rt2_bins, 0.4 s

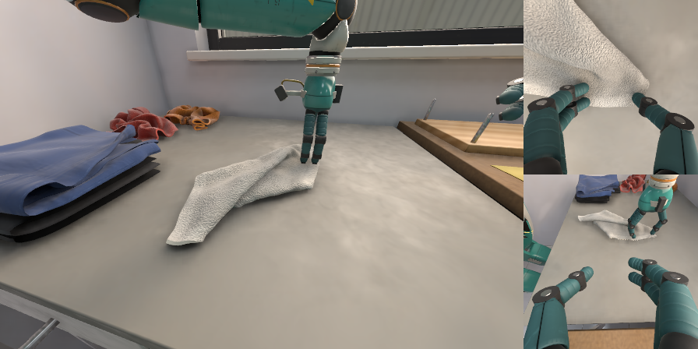R 443 -218 943, 0 82 -57, 100 1 1, 50, tips 0 -34 146, 12 33 147, -12 33 146. L 572 10 819, -1 1 -100, 100 8 -1, 60, tips 0 39 145, 12 -38 147, -12 -38 146. Base. Head 14 32. Camera 188 22 978, 83 21 -52, 25 -97 0

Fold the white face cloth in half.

0 128 128 128 128 128 128 154 128 128 128 128 128 128 128 128 128 126 128 129 128 128 128 153 128 124 128 128 132 128 128 133 128 128 128 128 128 128
